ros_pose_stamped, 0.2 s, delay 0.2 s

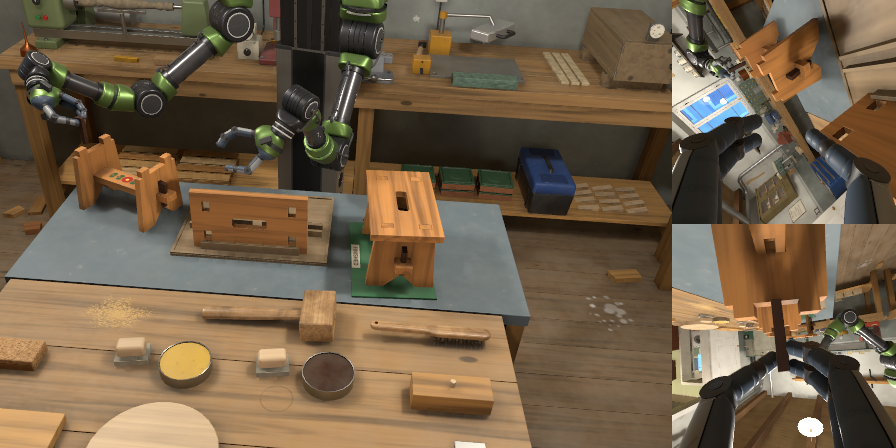R 634 -443 1116, 12 91 -39, -99 14 2, 6, tips 0 -13 144, 12 10 146, -12 10 146. L 664 19 1109, 30 -89 -35, 46 45 -76, 47, tips 0 33 145, 12 -32 146, -12 -32 146. Base. Camera 1951 661 1882, -80 -21 -57, -28 96 4
right_pose: {position: {x: 0.6343, y: -0.4434, z: 1.1159}, orientation: {x: -0.543, y: 0.632, z: 0.369, w: 0.412}}
right_gripper: {position: 0.0055}
right_thumb: {thumb_x: 0.0000, thumb_y: -0.0129, thumb_z: 0.1438}
right_index: {index_x: 0.0115, index_y: 0.0095, index_z: 0.1460}
right_middle: {middle_x: -0.0115, middle_y: 0.0099, middle_z: 0.1459}
left_pose: {position: {x: 0.6643, y: 0.0187, z: 1.1091}, orientation: {x: 0.121, y: 0.811, z: -0.508, w: 0.263}}
left_gripper: {position: 0.0472}
left_thumb: {thumb_x: 0.0000, thumb_y: 0.0326, thumb_z: 0.1449}
left_index: {index_x: 0.0115, index_y: -0.0317, index_z: 0.1465}
left_middle: {middle_x: -0.0115, middle_y: -0.0316, middle_z: 0.1463}
base: {forward: 0.0000, left: 0.0000, turn_left: 0.000}

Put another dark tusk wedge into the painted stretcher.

right_pose: {position: {x: 0.6365, y: -0.4438, z: 1.1100}, orientation: {x: -0.543, y: 0.634, z: 0.367, w: 0.411}}
right_gripper: {position: 0.0000}
right_thumb: {thumb_x: 0.0000, thumb_y: 0.0122, thumb_z: 0.1308}
right_index: {index_x: 0.0115, index_y: -0.0134, index_z: 0.1340}
right_middle: {middle_x: -0.0115, middle_y: -0.0116, middle_z: 0.1352}
left_pose: {position: {x: 0.7059, y: 0.0726, z: 1.1283}, orientation: {x: 0.396, y: 0.839, z: -0.305, w: 0.213}}
left_gripper: {position: 0.0473}
left_thumb: {thumb_x: 0.0000, thumb_y: 0.0330, thumb_z: 0.1448}
left_index: {index_x: 0.0115, index_y: -0.0315, index_z: 0.1464}
left_middle: {middle_x: -0.0115, middle_y: -0.0315, middle_z: 0.1462}
